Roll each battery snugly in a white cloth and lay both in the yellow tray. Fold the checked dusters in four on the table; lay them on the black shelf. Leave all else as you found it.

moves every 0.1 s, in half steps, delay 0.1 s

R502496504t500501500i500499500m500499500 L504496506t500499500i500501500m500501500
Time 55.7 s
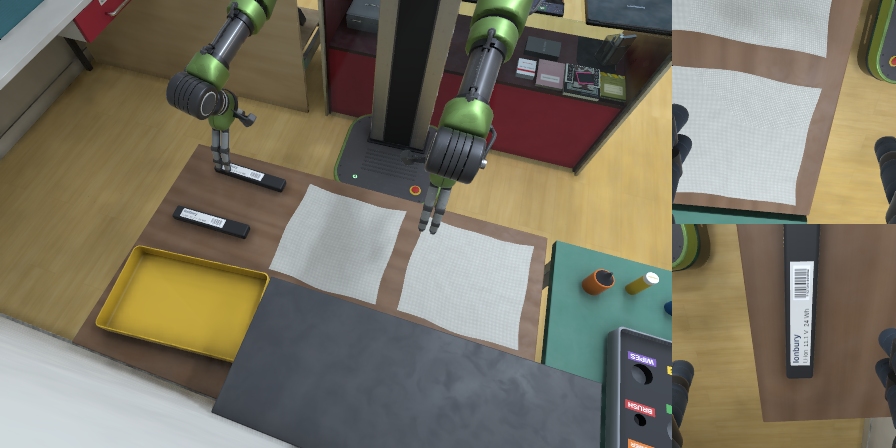C562 R433699420500600500470500405126t500425646i512574647m488574647e467614475 L549680365500600500530500595126t500575645i512426647m488426647e574594424

R502498502t500503501i500498501m500498501 L504498506498500500500
R502498502498500500500t500507503i500495502m500495502 L502500504
R504500500496500502500t500502501i500498501m500498501 L502504502494500502500t500498501i500502501m500502501
R504502498494500502500t500507502i500494501m500494501 L502506498492500504500t500492503i500506502m500506502
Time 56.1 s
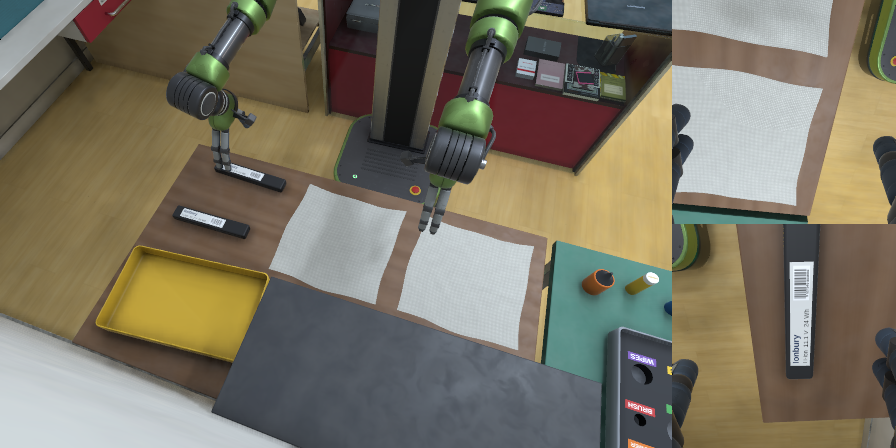C562 R433699420500600500470500405125t500429647i512571648m488571648e467614475 L549680364500600500530500595126t500574646i512427647m488427647e574594424

R504504498494502502500t500500498i500498499m500498499 L502510496488500504500t500497501i500501501m500501501
R506506496494502502500t500500498 L502512492486500504500t500490503i500508502m500508502
R506506496492502502500t500499497i500499498m500499498 L500516492486500504500t500501498i500501499m500501499
R506506496492500502500t500502499i500498499m500498499 L500516492484500504500t500499498i500502499m500502499
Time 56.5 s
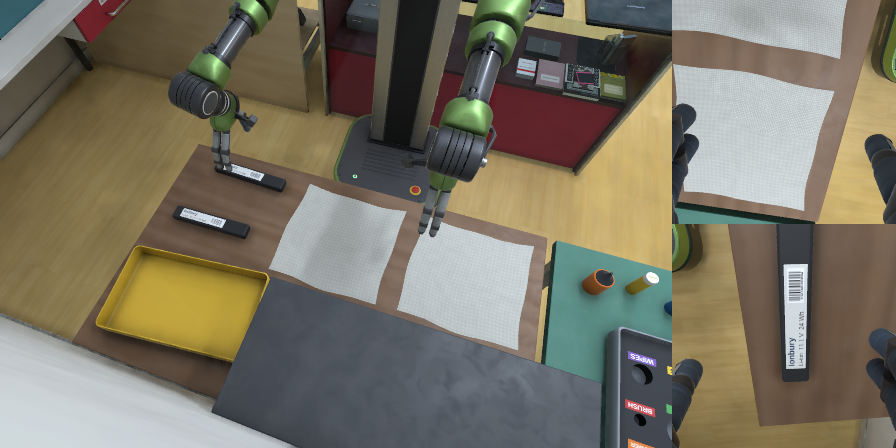C562 R433700419499600497469496405120t500431646i512568647m488568647e468615476 L549683363498600493530507595118t500567648i512432649m488432649e576598426

R506508496492500502500t500504499i500497499m500497499 L500518494486500504500t500498498i500501499m500501499
R506508496492502502500t500505500i500496500m500496500 L502516496486500504500t500493502i500505501m500505501
R508508496492502502500t500505500i500495500m500495500 L502516498486500504500t500498499i500501499m500501499
R508506498492502502500t500506500i500495500m500495500 L504516500486500504500t500497499i500503499m500503499
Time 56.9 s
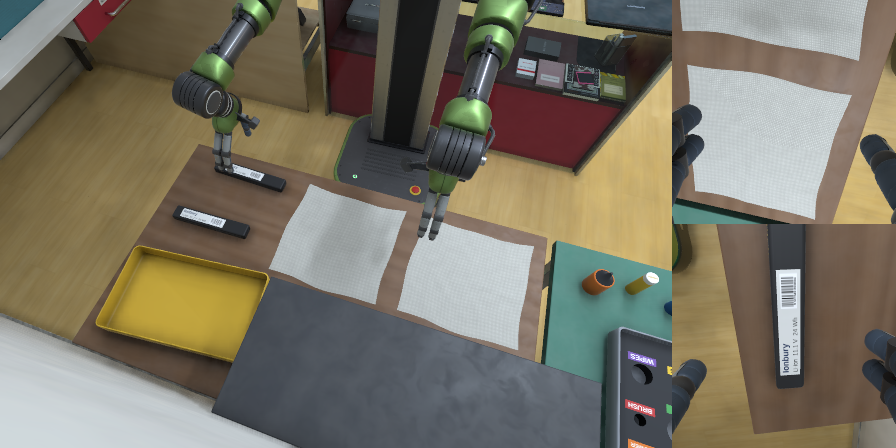C562 R434702417498600492469492405111t500436645i512563647m488563647e469617477 L549686361496599486529515594111t500564647i512435648m488435648e577603430

R508506498492502504500t500506500i500495500m500495500 L504518502486500504500t500494498i500508498m500508498
R508506498t500503500i500499500m500499500 L504518504488500504500t500495501i500504501m500504501
R508508498494502502500t500509501i500493501m500493501 L504516506488500504500t500485501i500511501m500511501
R508508498494500502500t500505500i500496500m500496500 L506516506488500504500t500496500i500504500m500504500
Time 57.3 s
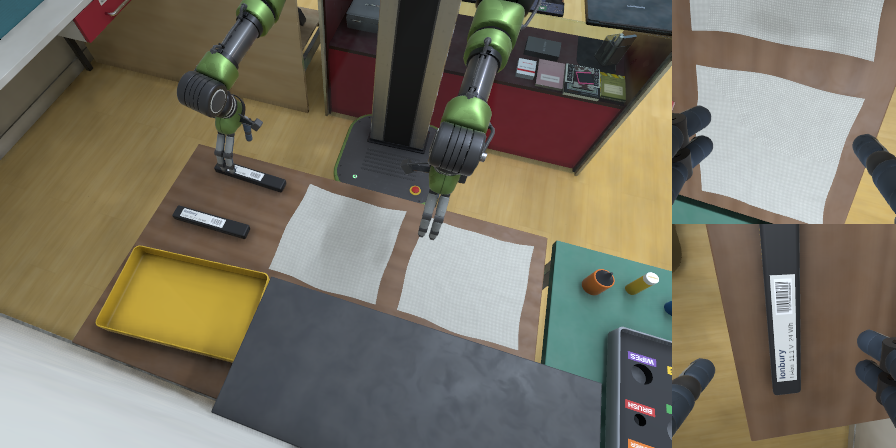C562 R435703416496599488468488406101t500441645i512559647m488559647e471619479 L549689361493597479529522593100t500558646i512441647m488441647e579609434

R508508498492502502500t500505500i500496500m500496500 L506516508488500504500i500508499m500508499
R508508498492502502500t500503500i500496500m500496500 L506516508488500504500t500499499i500502499m500502499
R510508498492502502500t500504500i500496500m500496500 L506518508490500504500i500503499m500503499
R510508500494502502500t500504500i500496500m500496500 L506516508490500504500t500496500i500504500m500504500
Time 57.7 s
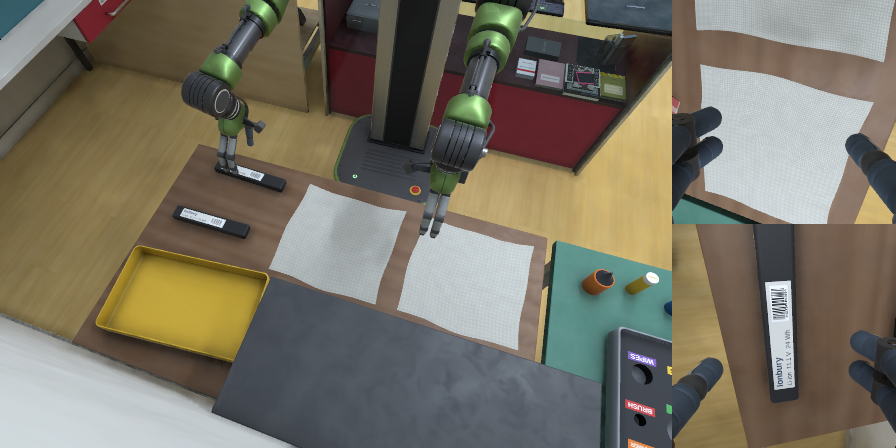C562 R436705415495599484467484407089t500448646i512554647m488554647e472621481 L549692361491596472528529591087t500553646i512448647m488448647e581615439

R510508500494500502500t500505500i500496500m500496500 L506516510490500502500t500496500i500505500m500505500
R508508498494500502500t500504500i500496500m500496500 L508516512490500502500t500496500i500505500m500505500
R508508498494502502500t500505500i500496500m500496500 L508516512490500502500t500496500i500505500m500505500
R510508500494502502500t500504500i500496500m500496500 L508516514490500502500t500496500i500505500m500505500
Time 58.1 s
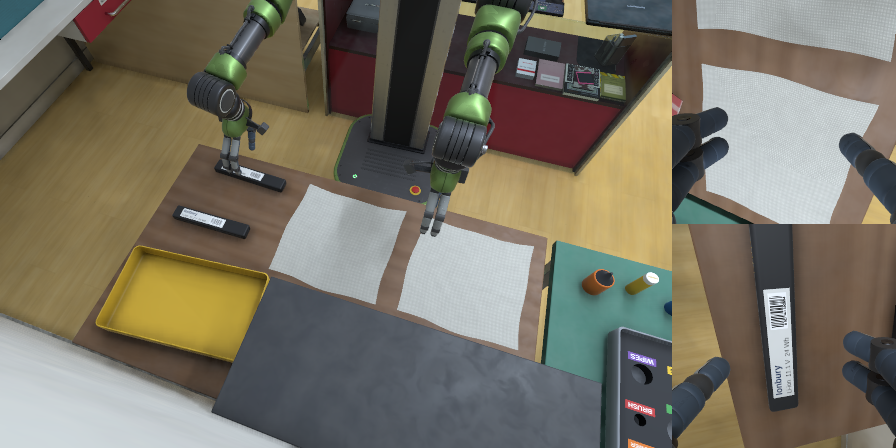C562 R437707415494598481467480408079t500453646i512549647m488549647e473622483 L550695362490594467528534590078t500548646i512453647m488453647e582619444

R510508500494502502500t500504500i500496500m500496500 L508516514490500502500t500496500i500505500m500505500
R508506500494502502500t500504500i500495500m500495500 L508514516492500502500t500496500i500505500m500505500
R508504500i500495500m500495500 L508510514494500502500t500496500i500505500m500505500
Rt500501500i500499500m500499500 L506508512496500502500t500495500
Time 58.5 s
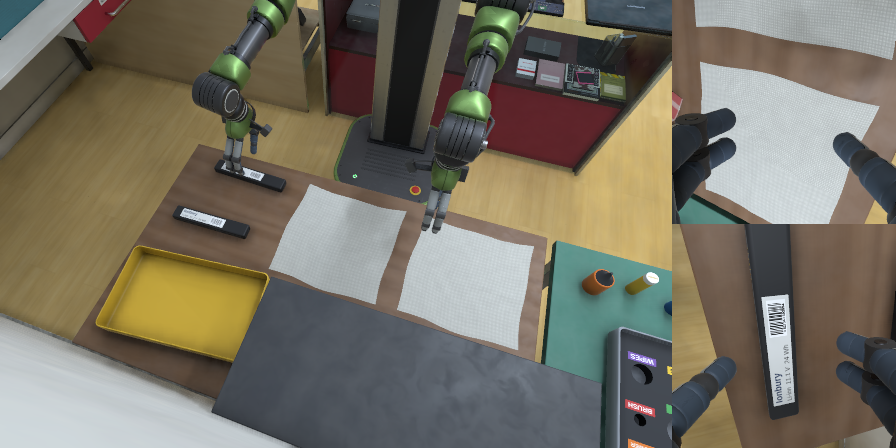C562 R438708414492597478466477409070t500457646i512544647m488544647e475624484 L551698364489592463528539588068t500544646i512459647m488459647e584623448

R504502502498500502500t500506500i500496500m500496500 L504506508i500503500m500503500
Rt500501500i500500499m500500499 Lt500490498i500508499m500508499
R502500502t500505500i500496500m500496500 Lt500497500i500503500m500503500
Rt500497500i500499500m500499500 L502498502t500501500i500499500m500499500
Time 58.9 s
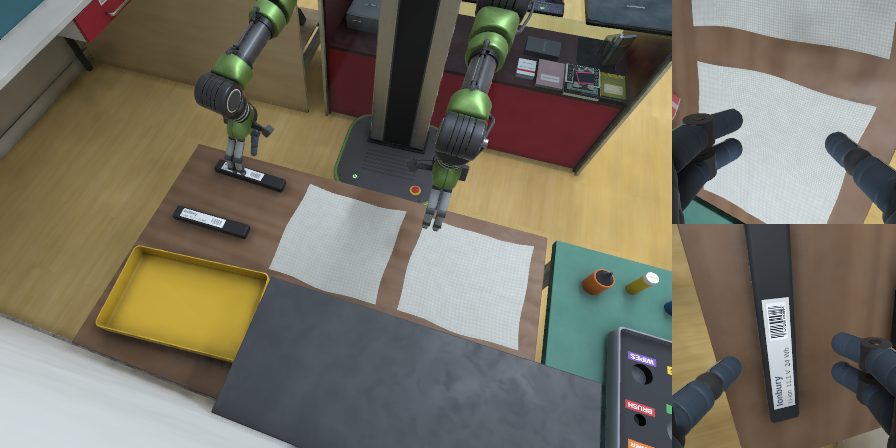C562 R439709414491597477466476409064t500461646i512541646m488541646e475624485 L552699365488591461527540587055t500536645i512465646m488465646e585625451

hold
Rt500497500
Lt500501500
hold
R502496504 L502496504
hold
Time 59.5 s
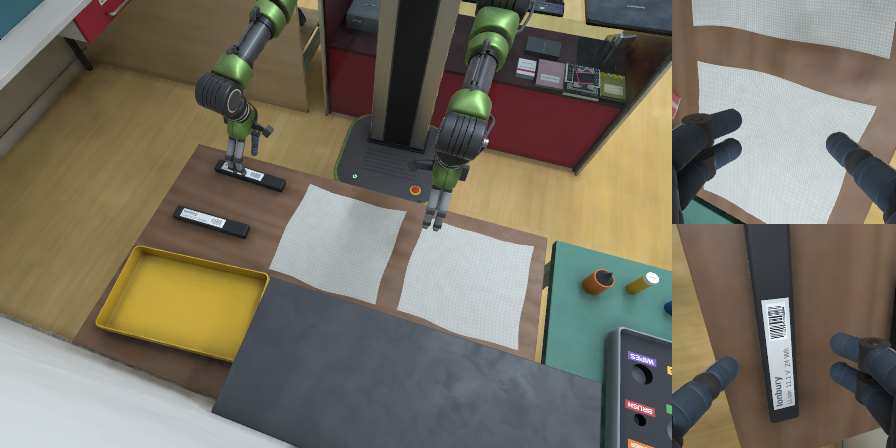C562 R439709414491597477466476409065t500459646i512540647m488540647e475624485 L552699365488591461527540587060t500539646i512462646m488462646e585625451

hold
hold
hold
R502498504 L502498504
R504498506 L504498506 B502500500
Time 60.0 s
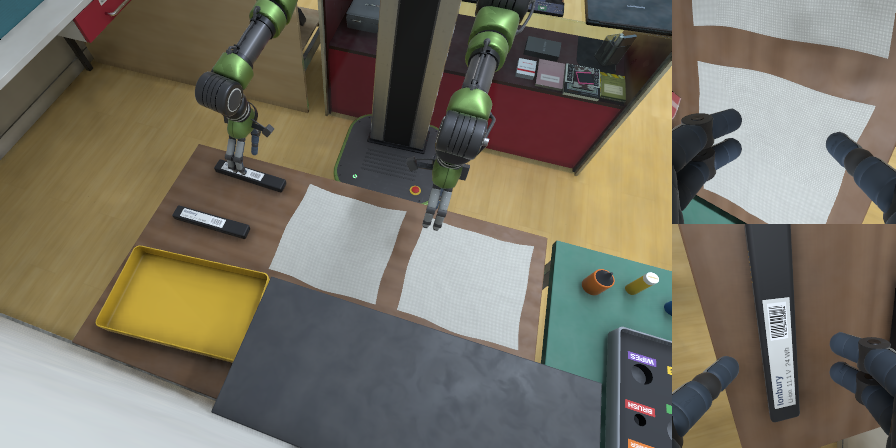C562 R439708414491597477466476409065t500459646i512540647m488540647e476625485 L552698365488591461527540587060t500539646i512462646m488462646e586625451

R504498510 L504498510 B503500500
R506498512 L504500512 B505500500
R506498516 L506500516 B507500500
R506498520 L506500520 B508500500
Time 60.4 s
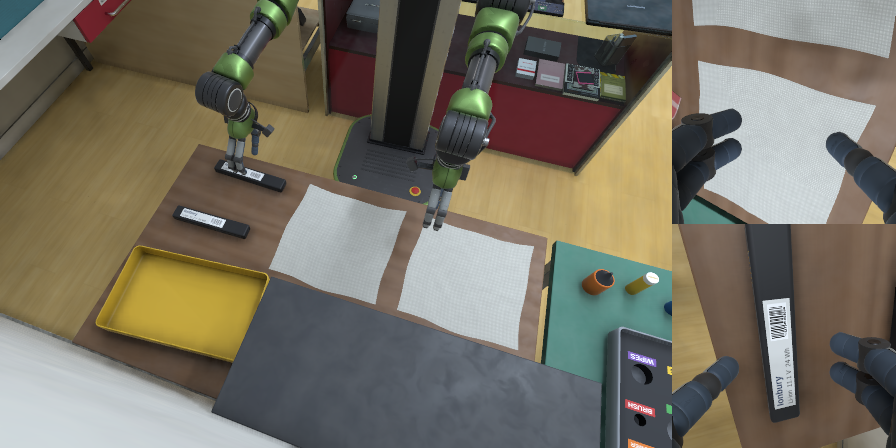C562 R439708414491597477466476409065t500459646i512540647m488540647e476626485 L552698365488591461527541587060t500539646i512462646m488462646e586626451

R508500524 L508500524 B509500500
R508498528 L508498528 B511500500
R511498532 L511498532 B512500500
R511498534 L511498534 B513500500
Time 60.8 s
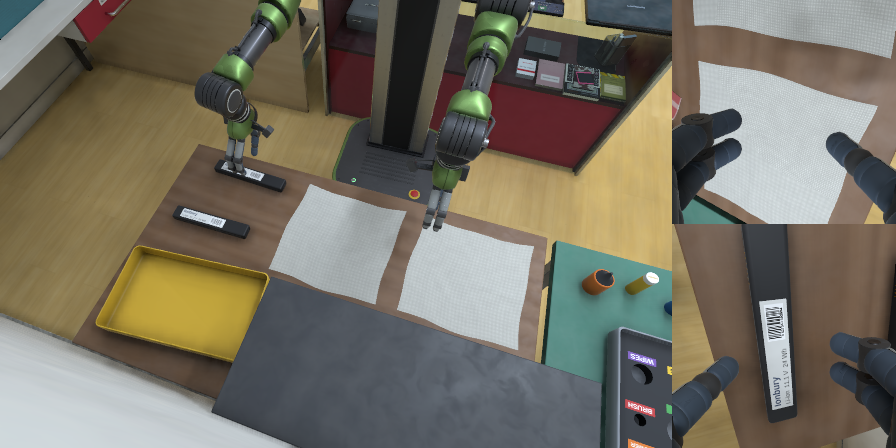C562 R439708414491597477466476409065t500459646i512540647m488540647e476628485 L552698365488591461527541587060t500539646i512462646m488462646e586628451

R513498536 L513500536 B514500500
R513498538 L513498538 B515500500
R513500542 L513500540 B515500500
R513498542 L513498542 B516500500
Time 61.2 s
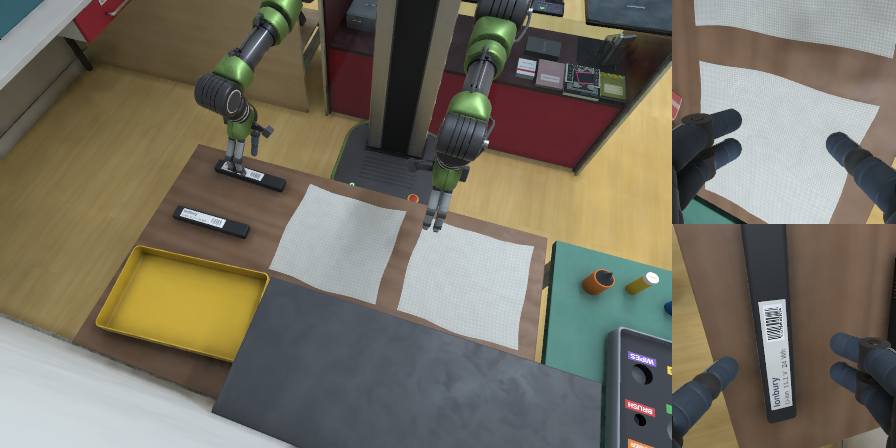C562 R439708413491597477466476409065t500459646i512540647m488540647e477632485 L552698364488591461527541587060t500539646i512462646m488462646e586631451

R513498544 L515498544 B516500500
R515498544 L515498544 B516500500
R515498544 L515500544 B516500500
R515498542 L513500544 B517500500
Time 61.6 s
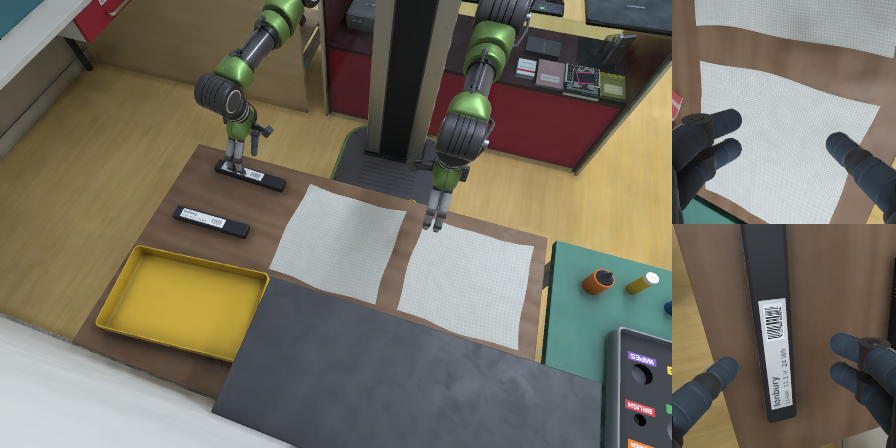C562 R439708414491597477466476409065t500459646i512540647m488540647e478635486 L552698364488591461527541587060t500539646i512462646m488462646e586635451

R515500542 L513500544 B516500500
R513500540 L513498540 B515500500
R513498540 L513498540 B515500499
R513498540 L513498540 B514500499
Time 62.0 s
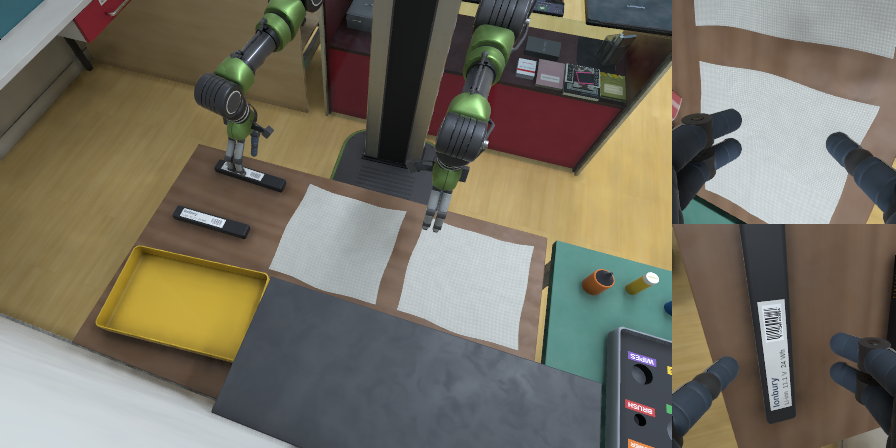C562 R439708413491597477466476409065t500459646i512540647m488540647e479637485 L552698364488591461527541587060t500539646i512462646m488462646e587637451

R511498536 L513498536 B513500500
R511500534 L511500534 B512500500
R511498530 L511498530 B511500500
R508500528 L508500528 B509500500
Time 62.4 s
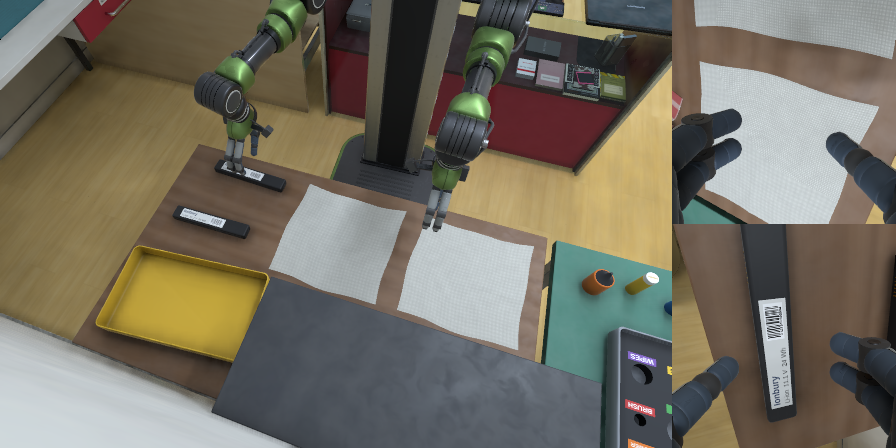C562 R439708414491597477466476409065t500459646i512540647m488540647e480639485 L552698364488591461527540587060t500539646i512462646m488462646e587639450

R506498524 L508498524 B508500500
R506498522 L506498520 B506500500
R506498516 L506498516 B505500500
R504498512
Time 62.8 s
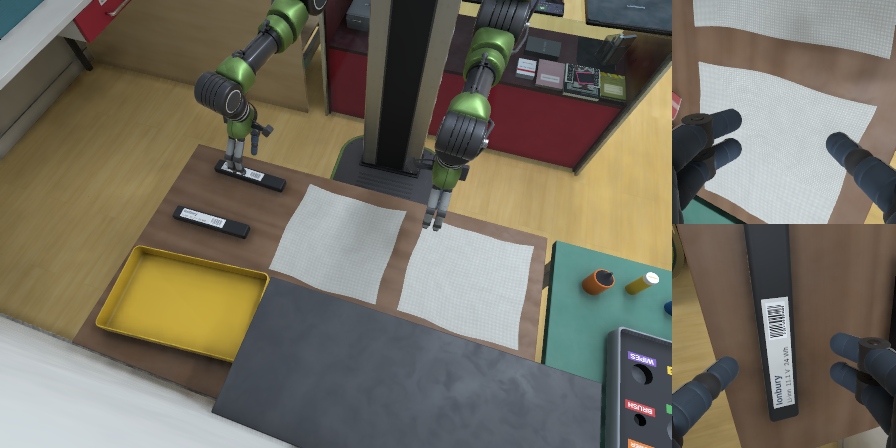C562 R439708414491597477466476409065t500459646i512540647m488540647e481639485 L552698365488591461527540587060t500539646i512462646m488462646e588639451

L502500508 B502500500
hold
hold
hold
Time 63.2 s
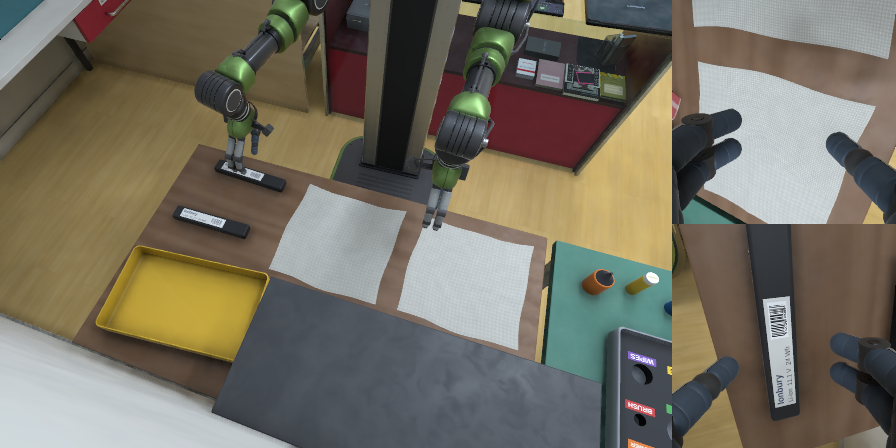C562 R439708415491597477466476409065t500459646i512540647m488540647e481640486 L552698365488591461527540587060t500539646i512462646m488462646e588640451

hold
R500500502
Re498484496 Le500484498
Re496472494 L502500502e498472496
R502500502e496460492 Le498460496
Re496454492 L502502502e498456496
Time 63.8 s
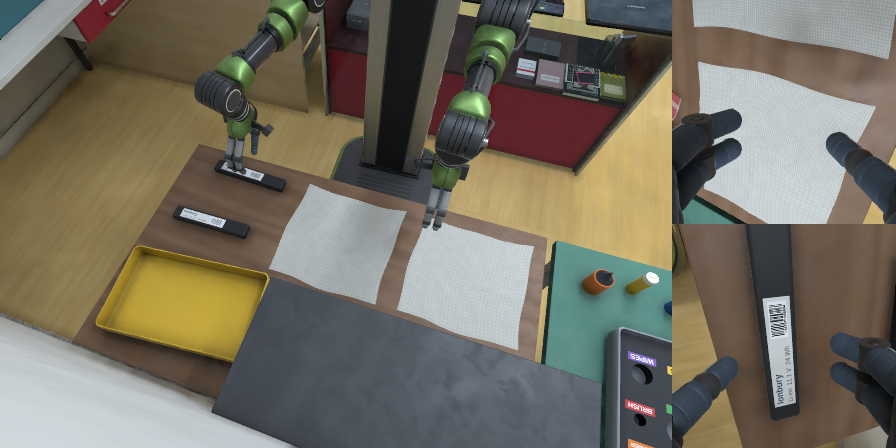C562 R439708415491597477466476409065t500459646i512540647m488540647e481638485 L552698365488591461527540587060t500539646i512462646m488462646e588638451

R502500502e494452490 Le498452494
Re494452488 Le498454494
Re494456488 L500498502e498458494
R500496502e494464490 Le498464494
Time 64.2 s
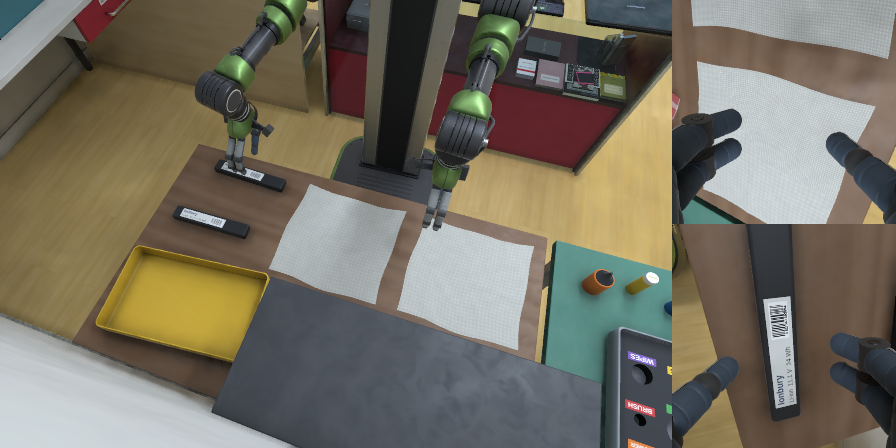C562 R439709415491597477466476409065t500459646i512540647m488540647e480630484 L552699365488591461527540587060t500539646i512462646m488462646e588630450

Re496474492
hold
R502498502
hold
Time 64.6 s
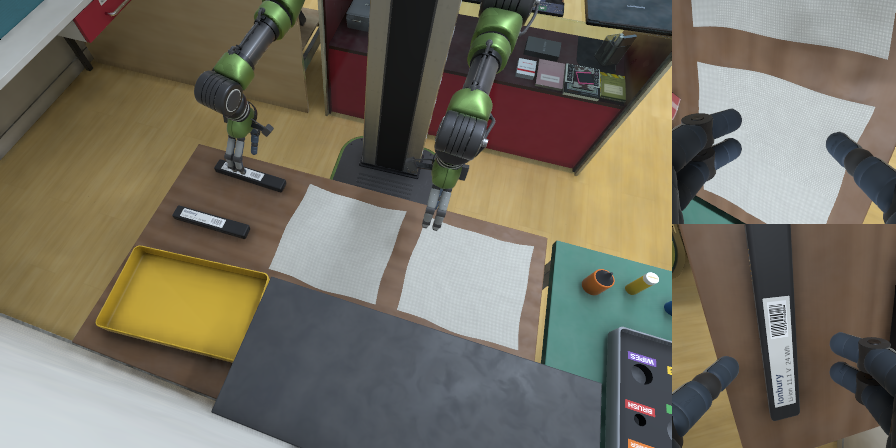C562 R439708415491597477466476409065t500459646i512540647m488540647e480626483 L552698365488591461527540587060t500539646i512462646m488462646e587626450

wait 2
R502498504 L502498504 B501500500
R502498506 L502498506 B502500500
R502498510 L504498510 B504500500
R504498512 L504498512 B505500500
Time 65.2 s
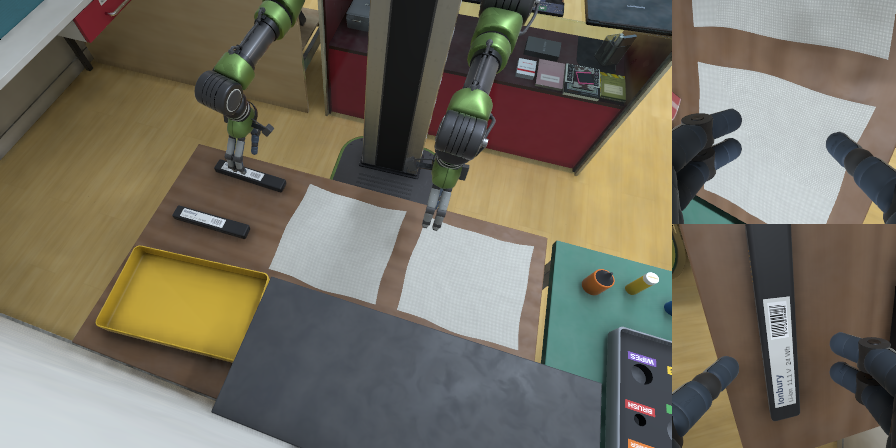C562 R439708415491597477466476409065t500459646i512540647m488540647e480625483 L552698365488591461527540587060t500539646i512462646m488462646e587626450

R504498514 L506500516 B506500500
R506498518 L506500518 B507500500
R508498522 L508498522 B508500500
R508500526 L508498526 B510500500
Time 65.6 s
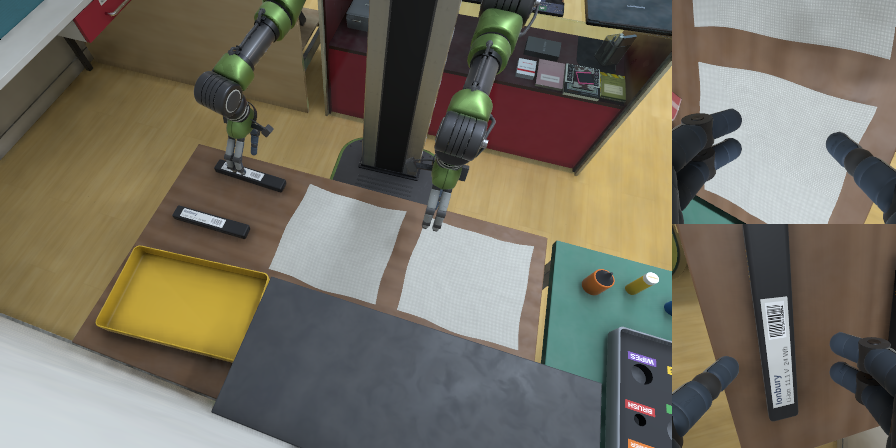C562 R439708414491597477466476409065t500459646i512540647m488540647e480626482 L552698365488591461527540587060t500539646i512462646m488462646e587626449

R508500528 L508498528 B511500500
R509500530 L511500530 B512500500
R511500534 L511500532 B512500500
R513498536 L511498536 B513500501
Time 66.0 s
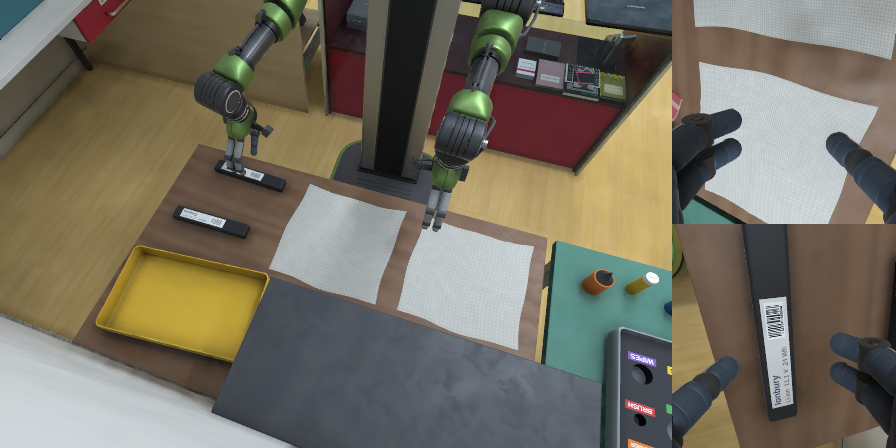C562 R439708414491597477466476409065t500459646i512540647m488540647e481626482 L552698364488591461527540587060t500539646i512462646m488462646e588627449

R513498538 L513498540 B514500501
R513498538 L513498540 B515500500
R513498540 L513500540 B515500500
R513498542 L513500540 B516500500
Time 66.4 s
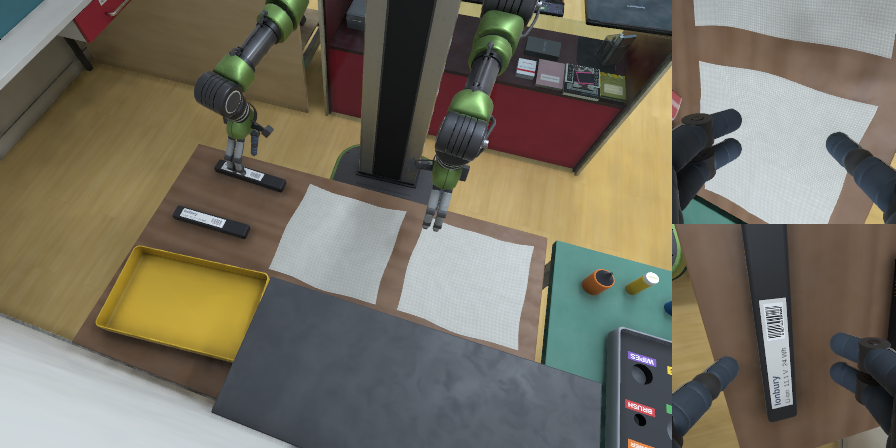C562 R439708414491597477466476409065t500459646i512540647m488540647e482627481 L552698365488591461527541587060t500539646i512462646m488462646e588627449

R515500544 L513500544 B516500500
R515500544 L515500546 B517500500
R515500544 L515498546 B517500500
R515498544 L515498546 B517500500
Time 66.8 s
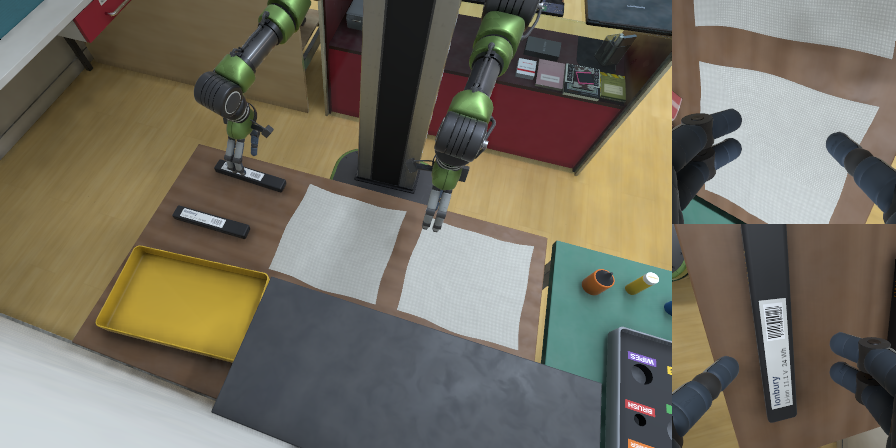C562 R439708414491597477466476409065t500459646i512540647m488540647e483627480 L552698364488591461527541587060t500539646i512462646m488462646e589627448

R515498546 L515498544 B516500500
R515498546 L515500544 B516500501
R513498546 L515500544 B517500501
R513500544 L513500544 B517500500
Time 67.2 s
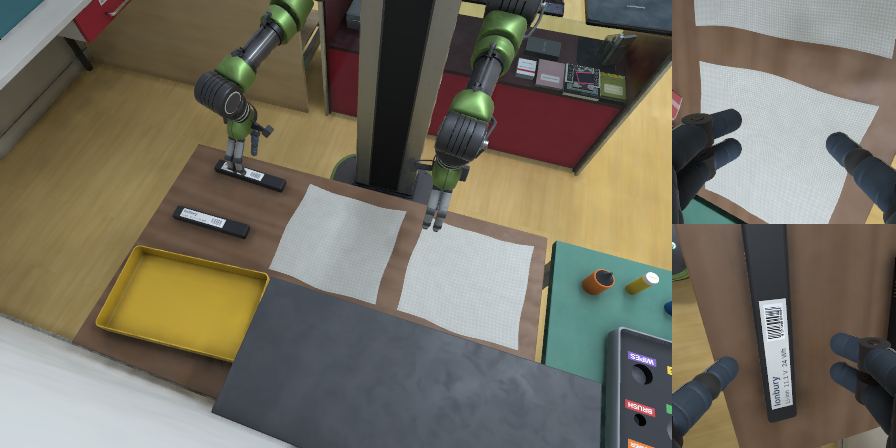C562 R439708414491597477467476409065t500459646i512540647m488540647e485627479 L552698365488591461527540587060t500539646i512462646m488462646e590627448

R513500542 L513500542 B516500500
R515500540 L513498540 B515500500
R513498540 L513498540 B514500500
R513498540 L513498540 B513500500
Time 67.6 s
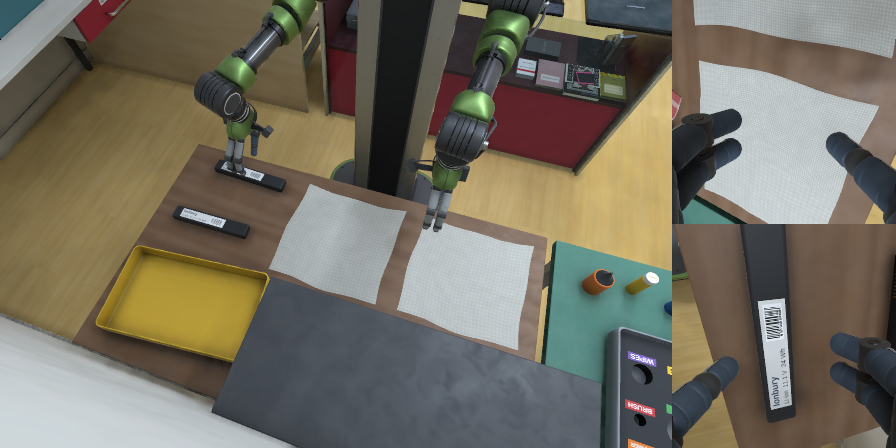C562 R439708413491597477467476409065t500459646i512540647m488540647e487626477 L552698364488591461527540587060t500539646i512462646m488462646e591626447

R511498538 L513498538 B513500500
R511500534 L511500536 B512500500
R509500530 L509500530 B511500500
R508500528 L508500528 B510500500
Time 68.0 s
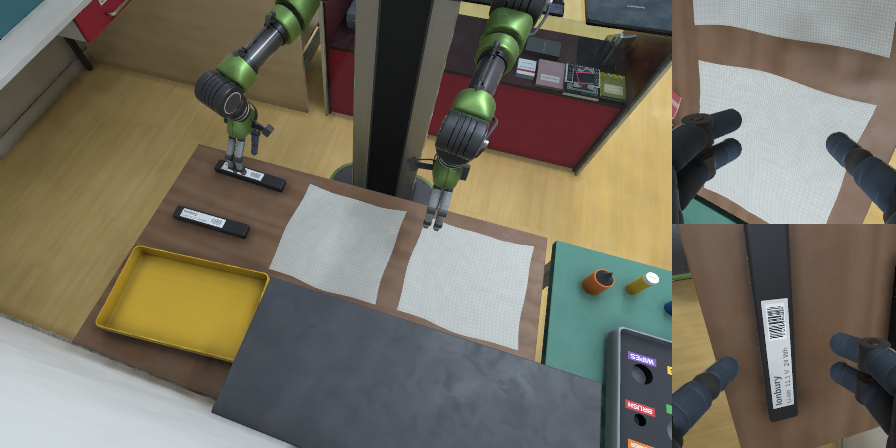C562 R439708414491597477467475409065t500459646i512540647m488540647e489625476 L552698365488591461527541587060t500539646i512462646m488462646e592624447

R508500526 L508500526 B509500500
R508498524 L508498524 B508500500
R508498520 L506500522 B507500500
R506498518 L506498516 B506500500
